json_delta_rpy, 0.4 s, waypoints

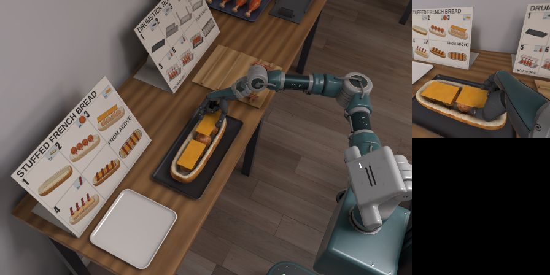R 597 -242 89, 0 61 -79, 100 0 0, 31, tips 15 15 125, 15 79 126, 6 44 71, -10 41 63, -21 39 57. Base. Camera 227 545 1212, 25 -52 -82, -88 -47 3

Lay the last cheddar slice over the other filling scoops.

{"arm": {"position": {"x": 0.5, "y": 15.2, "z": -20.5}, "rotation": {"roll": 0.1, "pitch": 0.1, "yaw": 1.0}, "grip": 0.29, "thumb": {"thumb_x": 0.3, "thumb_y": 2.3, "thumb_z": -0.4}, "index": {"index_x": -0.1, "index_y": -2.9, "index_z": -0.5}, "middle": {"middle_x": 0.0, "middle_y": 0.0, "middle_z": -0.1}, "ring": {"ring_x": 0.0, "ring_y": 0.0, "ring_z": -0.1}, "little": {"little_x": 0.7, "little_y": 0.0, "little_z": 0.6}}, "base": {"forward": 0.1, "left": -0.7, "turn_left": 0.0}}
